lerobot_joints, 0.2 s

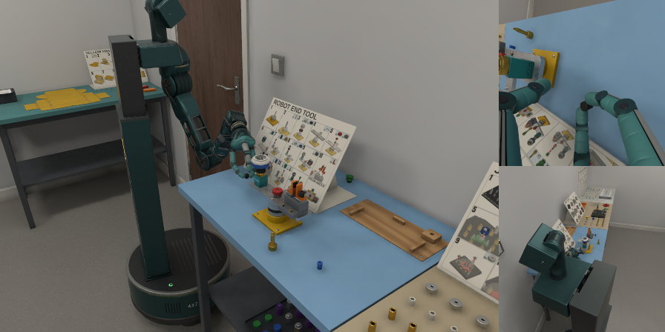R joints 62 23 127 -38 -75 -162, 199 -493 921, -11 -65 -76, 12 75 -66, 42, tips 0 -56 152, 12 7 153, -15 9 155. Torso joints 505. Base. Camera -225 -1610 1529, 33 84 -44, 93 -37 -2
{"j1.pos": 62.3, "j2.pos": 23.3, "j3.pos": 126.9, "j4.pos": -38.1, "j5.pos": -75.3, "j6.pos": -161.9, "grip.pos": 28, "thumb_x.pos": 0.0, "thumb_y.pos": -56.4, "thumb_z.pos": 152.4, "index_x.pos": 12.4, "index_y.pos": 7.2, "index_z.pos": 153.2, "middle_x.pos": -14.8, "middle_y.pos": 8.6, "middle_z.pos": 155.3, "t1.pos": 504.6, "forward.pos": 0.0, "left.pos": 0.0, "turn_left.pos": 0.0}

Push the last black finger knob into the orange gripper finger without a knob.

{"j1.pos": 63.0, "j2.pos": 18.9, "j3.pos": 124.3, "j4.pos": -37.9, "j5.pos": -68.6, "j6.pos": -157.9, "grip.pos": 18, "thumb_x.pos": 0.0, "thumb_y.pos": -56.5, "thumb_z.pos": 151.8, "index_x.pos": 9.5, "index_y.pos": 5.8, "index_z.pos": 151.9, "middle_x.pos": -12.0, "middle_y.pos": 6.7, "middle_z.pos": 154.2, "t1.pos": 504.6, "forward.pos": 0.0, "left.pos": 0.0, "turn_left.pos": 0.0}
